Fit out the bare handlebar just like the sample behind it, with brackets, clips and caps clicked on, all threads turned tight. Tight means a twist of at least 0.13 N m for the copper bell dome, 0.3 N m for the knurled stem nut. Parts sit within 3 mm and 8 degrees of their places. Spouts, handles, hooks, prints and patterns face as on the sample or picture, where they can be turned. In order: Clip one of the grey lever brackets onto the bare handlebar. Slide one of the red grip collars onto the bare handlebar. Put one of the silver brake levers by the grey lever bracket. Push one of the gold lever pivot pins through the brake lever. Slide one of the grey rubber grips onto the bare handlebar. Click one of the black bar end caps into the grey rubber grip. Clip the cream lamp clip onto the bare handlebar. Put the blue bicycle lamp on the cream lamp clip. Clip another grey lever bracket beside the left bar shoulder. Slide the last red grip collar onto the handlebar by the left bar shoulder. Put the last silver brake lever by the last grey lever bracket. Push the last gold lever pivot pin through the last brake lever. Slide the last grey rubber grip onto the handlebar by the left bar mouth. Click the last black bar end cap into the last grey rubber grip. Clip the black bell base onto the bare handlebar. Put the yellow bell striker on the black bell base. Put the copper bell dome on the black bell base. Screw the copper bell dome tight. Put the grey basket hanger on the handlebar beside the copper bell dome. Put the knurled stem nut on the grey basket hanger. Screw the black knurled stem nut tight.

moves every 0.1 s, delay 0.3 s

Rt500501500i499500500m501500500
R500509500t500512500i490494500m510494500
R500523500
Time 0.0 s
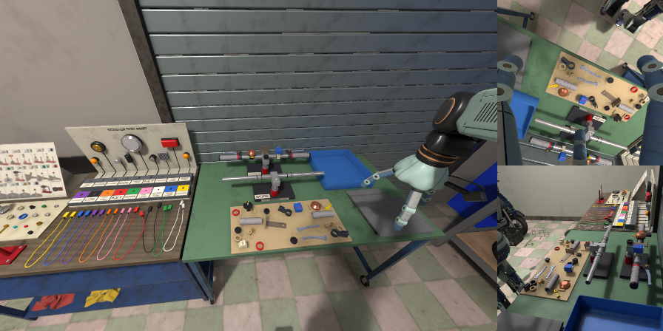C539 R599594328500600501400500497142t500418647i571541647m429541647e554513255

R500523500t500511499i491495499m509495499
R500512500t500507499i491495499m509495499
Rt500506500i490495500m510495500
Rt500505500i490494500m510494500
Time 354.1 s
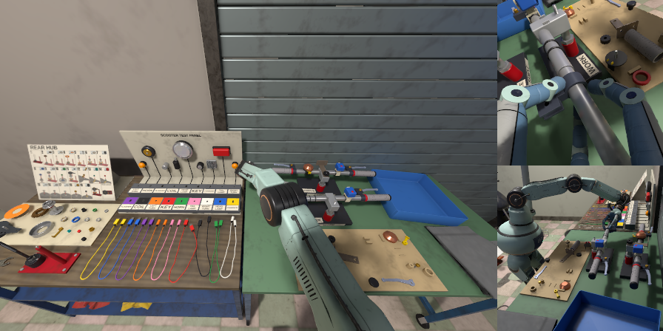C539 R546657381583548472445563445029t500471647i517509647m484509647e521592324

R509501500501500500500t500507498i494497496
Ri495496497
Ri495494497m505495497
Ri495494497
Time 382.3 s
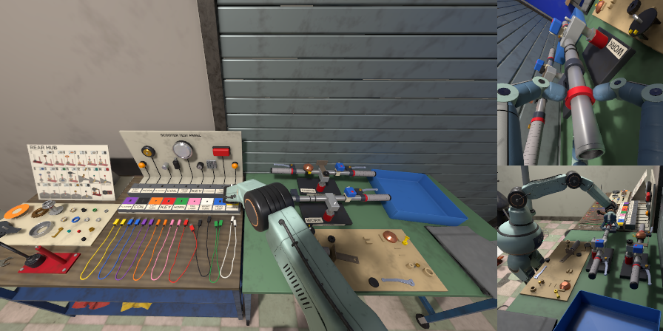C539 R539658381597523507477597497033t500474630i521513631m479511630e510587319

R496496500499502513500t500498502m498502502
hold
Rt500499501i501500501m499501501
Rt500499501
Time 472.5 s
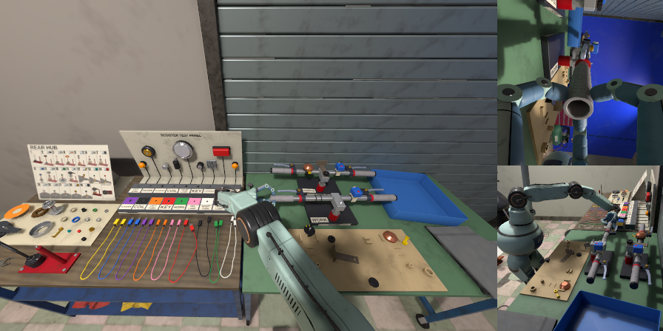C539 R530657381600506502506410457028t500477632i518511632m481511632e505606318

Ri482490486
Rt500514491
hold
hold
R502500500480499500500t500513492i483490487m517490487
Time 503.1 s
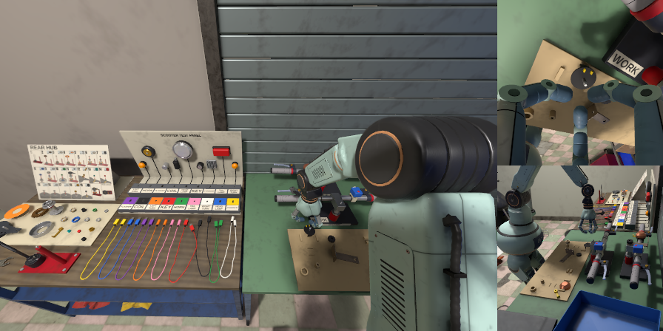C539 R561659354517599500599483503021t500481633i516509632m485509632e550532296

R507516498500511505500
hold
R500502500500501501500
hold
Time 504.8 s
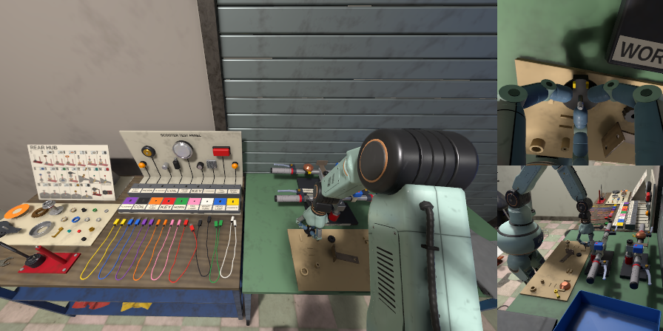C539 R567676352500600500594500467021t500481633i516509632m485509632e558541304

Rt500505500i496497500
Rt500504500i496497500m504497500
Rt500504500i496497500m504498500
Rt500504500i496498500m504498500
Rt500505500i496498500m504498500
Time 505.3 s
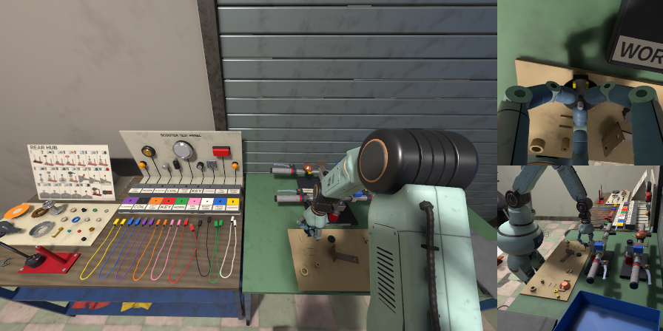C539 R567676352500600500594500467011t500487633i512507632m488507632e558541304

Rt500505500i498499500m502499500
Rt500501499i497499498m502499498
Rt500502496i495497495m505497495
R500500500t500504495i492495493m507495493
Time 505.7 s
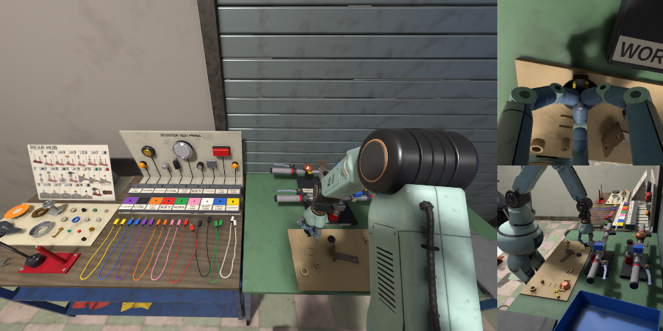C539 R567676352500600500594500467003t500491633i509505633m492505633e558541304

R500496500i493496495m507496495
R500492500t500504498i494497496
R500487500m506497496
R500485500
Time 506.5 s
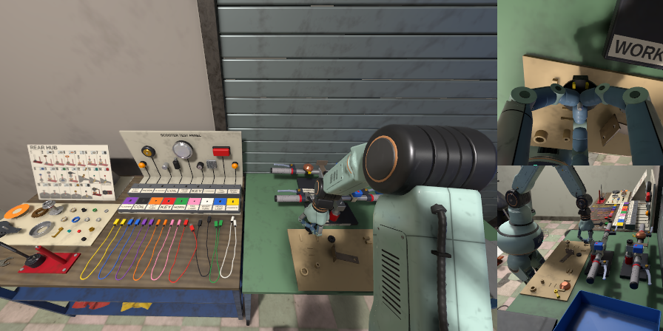C539 R567671352500600500594500467002t500491632i508504632m492504632e558538301

hold
R502489504500491500500
R504478508500482500500
R505478511500474500500
R506484512500468500500
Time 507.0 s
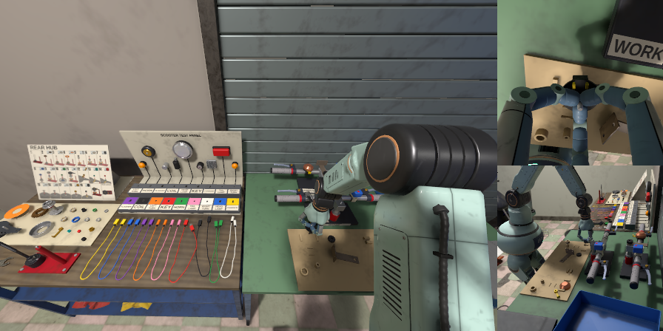C539 R567670352500600500594500467001t500491632i508504632m492504632e558538301

R507488513500465500500
R506490512500465500500
R505491511499465501500
R505492511500465501500
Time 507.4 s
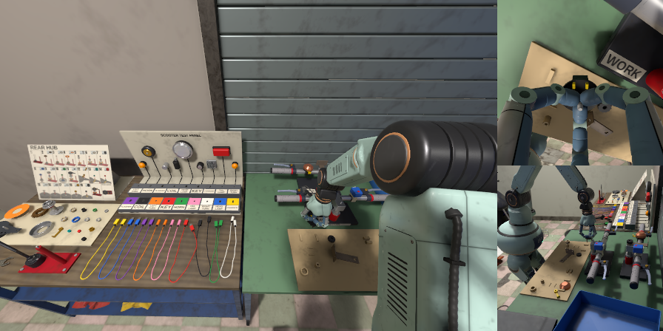C539 R569662357500600500600500504001t500491632i508504632m492504632e558535298

R506492511500464500500
R506492510500464500500
R505492510500465501500
R505493510500466501500
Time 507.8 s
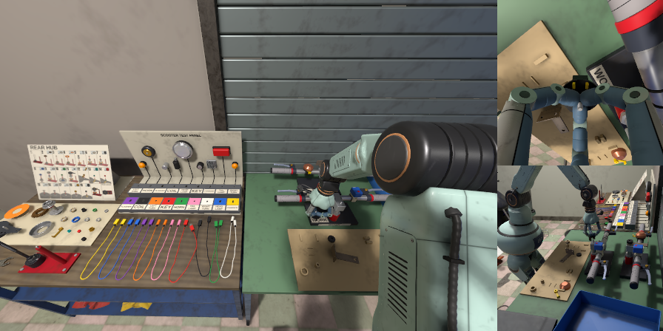C539 R571658362500600500585500553001t500491632i508504632m492504632e559536299

R505493510500465500500
R505492510500464500500
R505492510500465500500
R505492510500465501500
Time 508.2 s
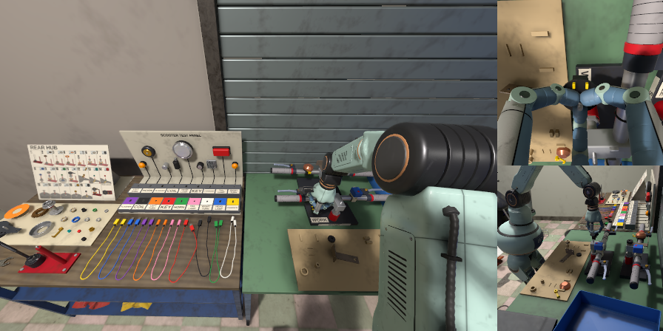C539 R573654366499600500546501589001t500491632i508504632m492504632e560537300

R505492510500465501500
R505492511500465501500
R505491512500465500500
R506491512500465500500
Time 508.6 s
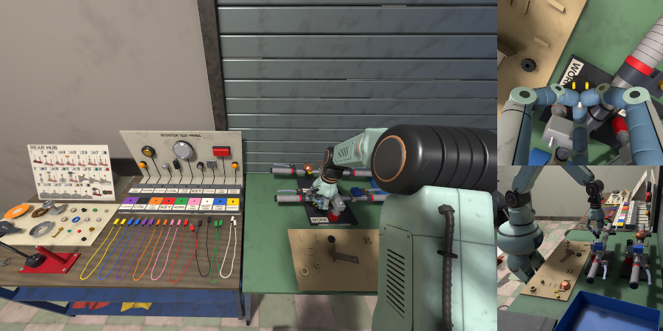C539 R576651370499600499494501600001t500491632i508504632m492504632e561538301

R507490513500465501500
R507491514500466501500
R507498515500471500500
R507504513500478500500
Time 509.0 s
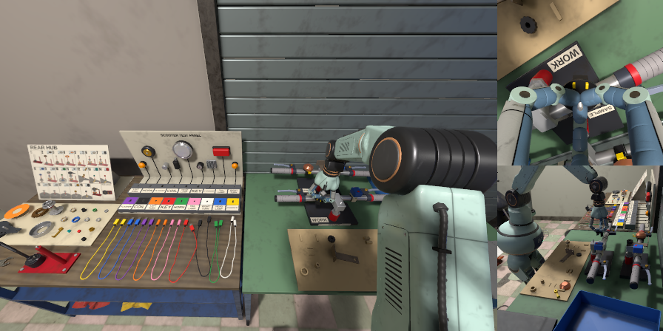C539 R578647375499600499445501583001t500491632i508504632m492504632e562540303

R504505508500488500500
hold
hold
hold
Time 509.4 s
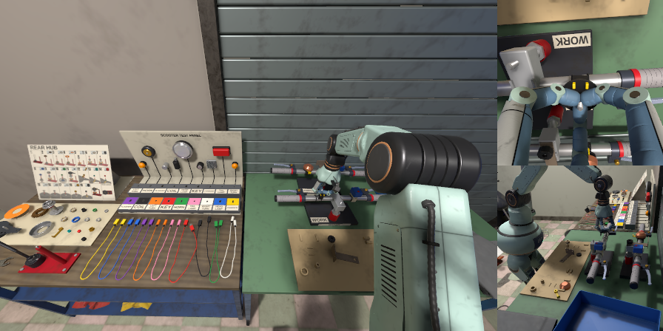C539 R581645381499600498417501555001t500491632i508504632m492504632e564544307

R499501500501499501500
R498503500502498501500
R498506499
R499507500
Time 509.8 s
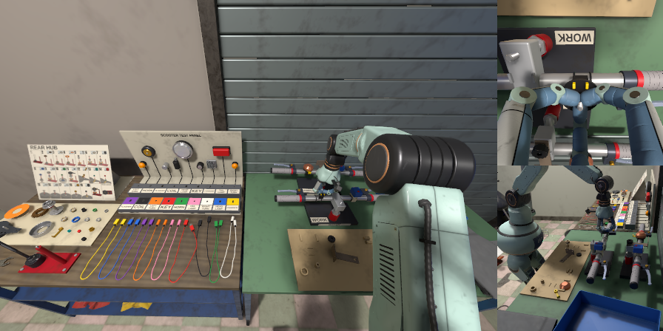C539 R581646382500600498413501549001t500491632i508504632m492504632e564545307

R499506500
R498503500
R498503500
R500504500
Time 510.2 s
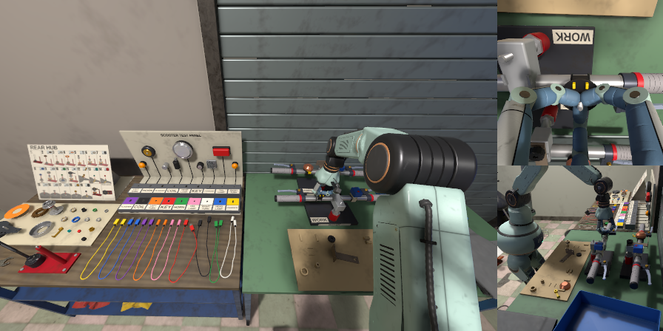C539 R581648382499600500412499548001t500491632i508504632m492504632e564545307

R501506500
R501506500
R500504500
hold
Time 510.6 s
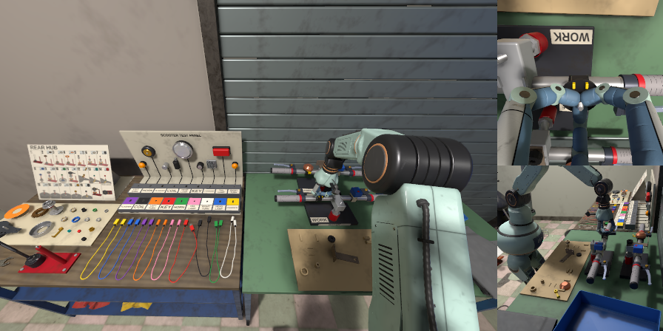C539 R580650382499600500412499548001t500491632i508504632m492504632e564546308

hold
R500504500
R500507500
R500508500
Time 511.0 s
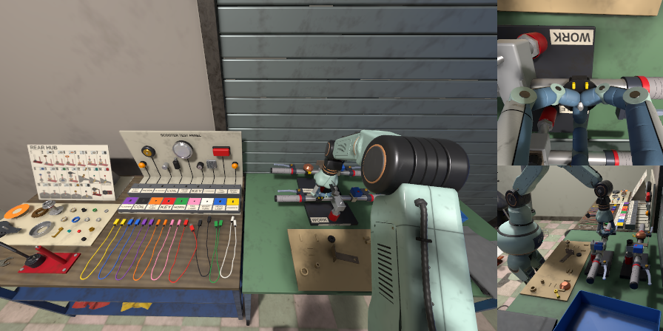C539 R580651382499600500412499548001t500491632i508504632m492504632e564546308

R500510499
hold
hold
R500513500
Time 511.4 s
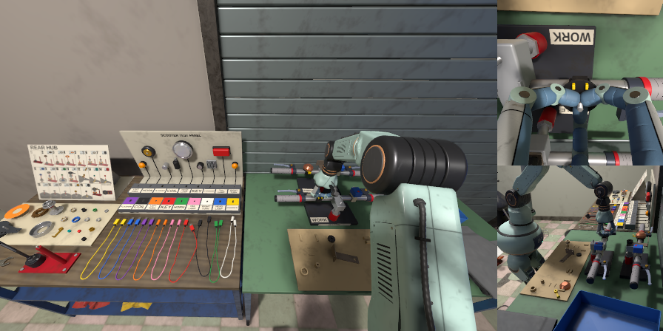C539 R580652382499600500412499548001t500491631i508504631m492504631e564547309

R500516500
hold
hold
R500505499
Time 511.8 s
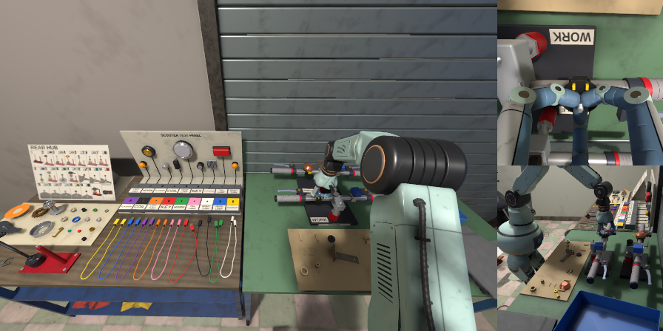C539 R581653383499600501412499548002t500491630i508504630m492505630e564547309

R500498499
R499497499
hold
R500498500
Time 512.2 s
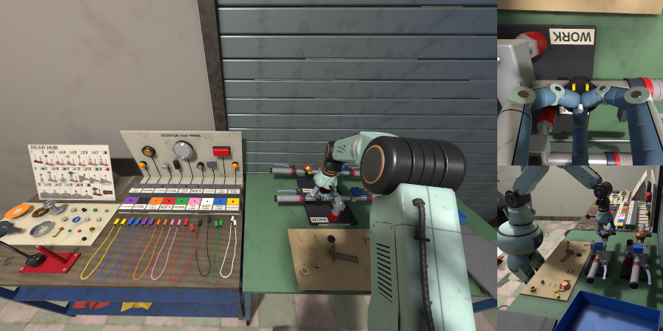C539 R581653382499600500412499548002t500491630i508505630m492505630e564547309

R500499500
Rt500503498i496497497m505497497
Rt500501499i498499499m502499499
Rt500499500i501501500m499501500
Rt500497500i503502500m497502500
Rt500495500i504503500m496503500
Rt500492500i507504500m493504500
Rt500494500m495503500
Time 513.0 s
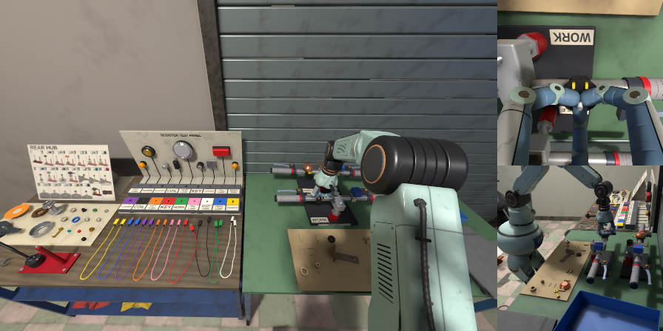C539 R580652382499600500412499548003t500490632i508505632m491505632e564547308

Rt500497501
R500499500m499500501
R500492500
R500484500
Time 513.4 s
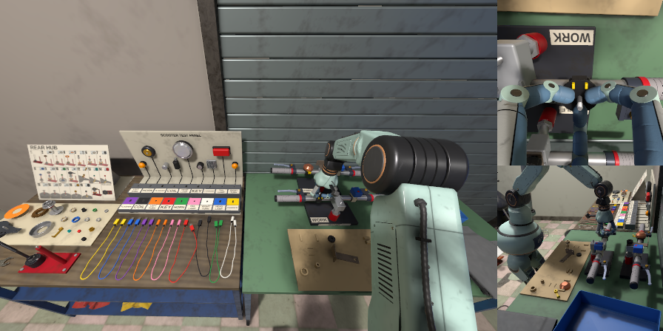C539 R580652382499600500412499548017t500483632i514508632m485508632e564547308

R500480500
R500482500
R500490500
R500496500
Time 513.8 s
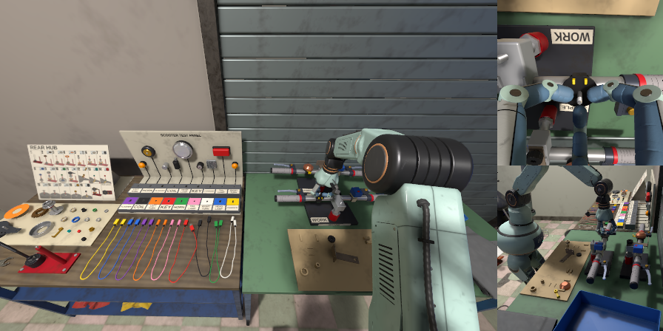C539 R580648382499600500412499548020t500482633i516509632m484509633e564545307

hold
hold
R516499493t500495500i504502501m496502500
R534498485
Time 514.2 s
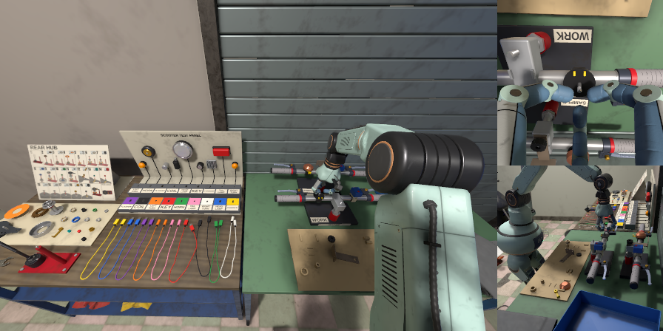C539 R580643382499600500412499548020t500482633i516509632m484509633e563543305

R546498479m497502500
R552498476i501501500
R553497475
R555497475
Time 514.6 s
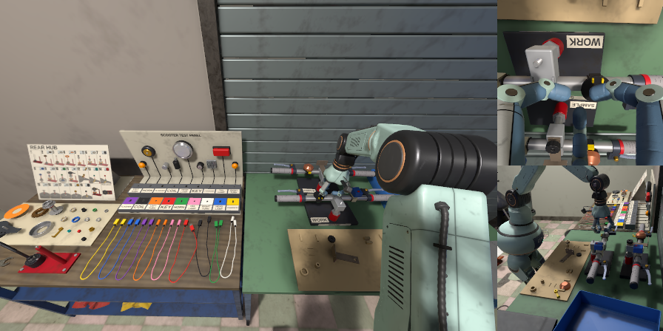C539 R590643378499600500412499548027t500478633i519511633m481510633e566542304

R555499475
R554503475500501499500
R552511476
R551519476
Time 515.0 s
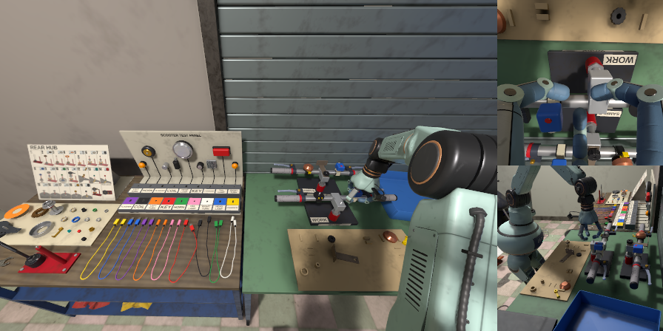C539 R613642367499600500412499548028t500477633i519511633m481511633e576540299

R548525478
R547528479500501499500
R548529478
R548530477
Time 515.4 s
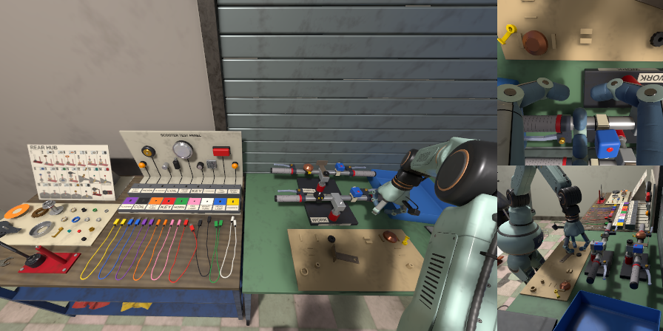C539 R636647356499600500413499549028t500477633i519511633m481511633e587543296

R546529479
R544529480
R534527485
R521524491
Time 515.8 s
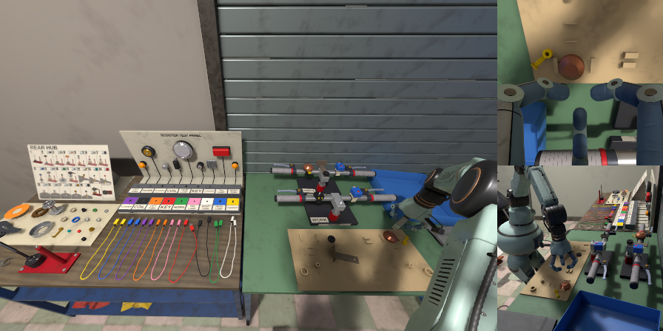C539 R657660347499600500413499549028t500477633i519511633m481511633e600552296

R510515495
hold
hold
R499500501500501500500
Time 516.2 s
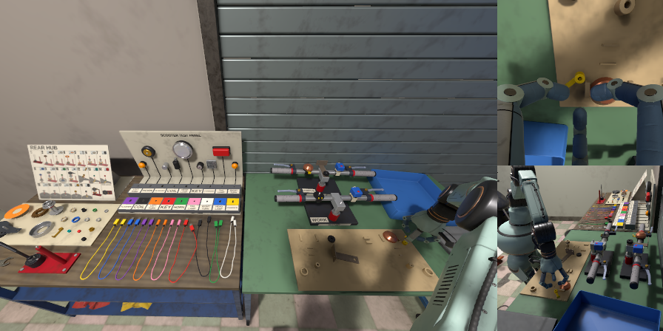C539 R670671341499600500413499549028t500477633i519511633m481511633e610563295

hold
R500500500
hold
hold
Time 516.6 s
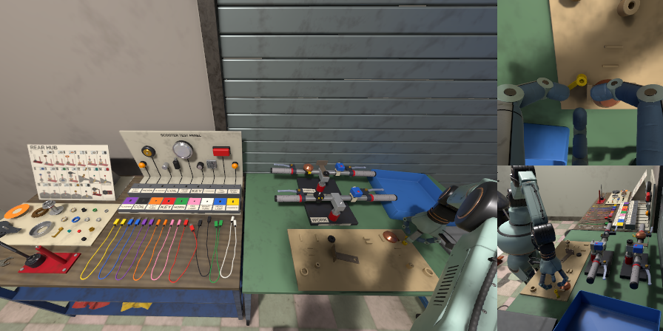C539 R670672341500600500413500550028t500477633i519511633m481511633e611564295

hold
R501500500
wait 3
R498513499500499500500
R496526498500498499500
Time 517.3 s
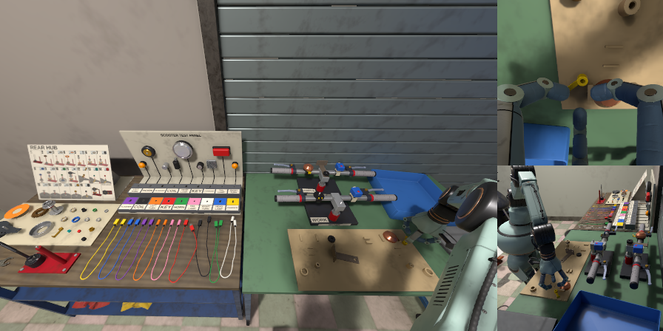C539 R670672341500600500413500550028t500477633i519511633m481511633e611564295

R497528499
R499522500
R500513500500500500500
hold
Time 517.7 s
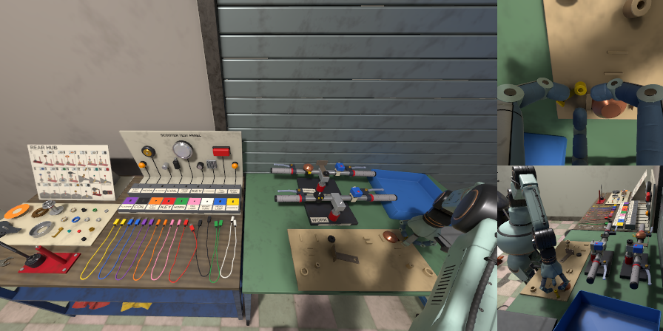C539 R669679340500600500413500549028t500477633i519511633m481511633e612567296

hold
hold
Rt500506500i496497500m505498500
hold
Ri496497500m505497500
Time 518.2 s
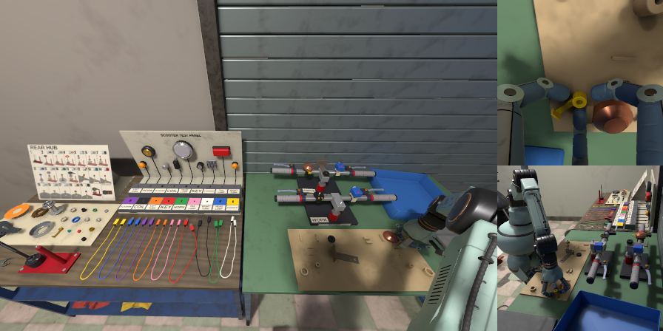C539 R669683340500600500413500548028t500477633i519511633m481511633e613570297

Rt500504500i495497500m505497500
Rt500504500i495497500m505497500
Rt500504500i495497500m505497500
Rt500500499i499499499m501499499
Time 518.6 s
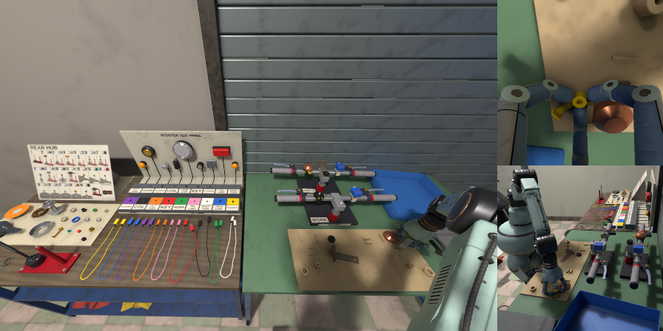C539 R669683340500600500413500548019t500483633i515509633m485509633e613570297

Rt500502497i496498496m504498496
Rt500504496i493496494m506496494
Rt500505497m507496495
R500498500
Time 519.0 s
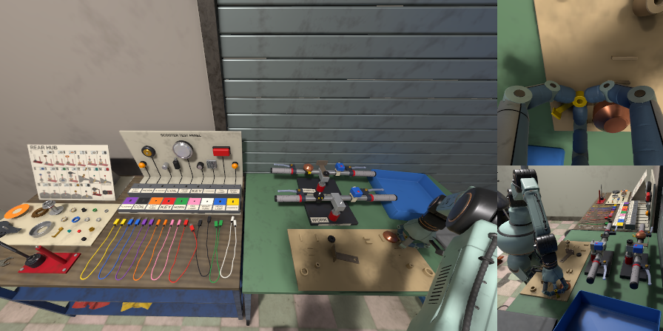C539 R669683340500600500413500548013t500485633i513507634m488507634e613570297

R500494500
R500489500
R500485500
R500487500
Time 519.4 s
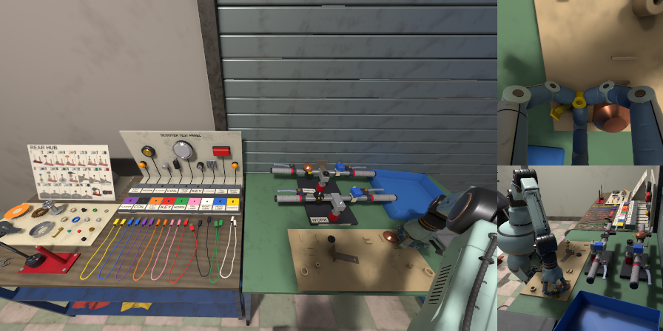C539 R669683340500600500413500548011t500485632i512507632m489507632e613570297

R500494500
hold
R500500500
hold
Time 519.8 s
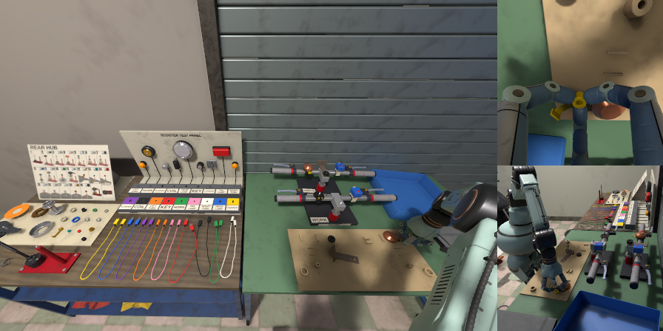C539 R669677340500600500413500548011t500485632i512507632m489507632e612567296

R499491500500501500500
R497475502500503500500
R486464507500509500500
R470465514500518500500
R458470520500526500500
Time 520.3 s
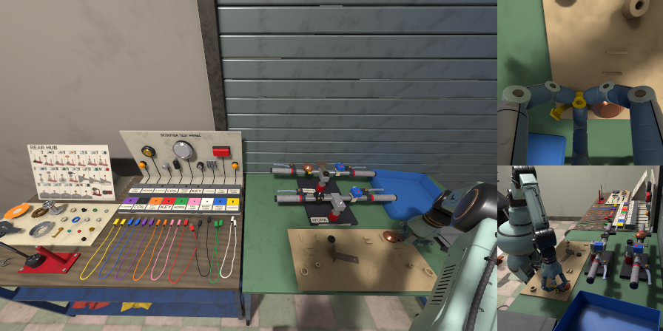C539 R669676340500600500413500549011t500485632i512507632m489507632e611566296

R454475522500530500500
R455479521500532501500
R459481520500533501500
R462482518501533501500
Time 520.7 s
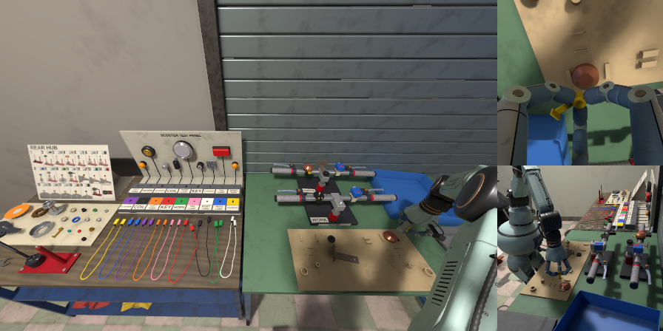C539 R658662346501600500427500569011t500485632i512507632m489507632e602554296

R463482518501534501500
R463484518500533501500
R463486518500533501500
R464488517501533500500
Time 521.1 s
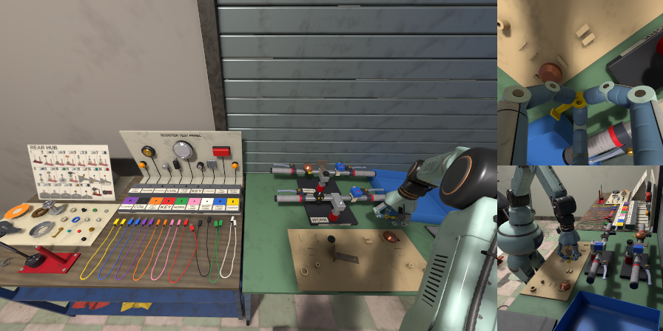C539 R639653354500600501468499595011t500485632i512507632m489507632e591546297

R462490518501534500500
R461493518501533501500
R460494520501533501500
R458494521500533501500i494496496m506495496
